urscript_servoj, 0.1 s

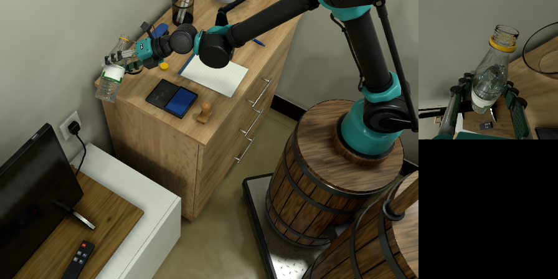R joints -62 35 138 25 34 -136, 551 723 880, 19 84 -50, 18 -53 -83, 58. Camera -351 695 1864, 50 -18 -85, -23 -97 7
servoj([-1.0795, 0.6117, 2.4105, 0.4328, 0.5877, -2.3690])
rq_move(127)

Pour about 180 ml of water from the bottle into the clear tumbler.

servoj([-1.0623, 0.6248, 2.4374, 0.5503, 0.6006, -2.3916])
rq_move(148)
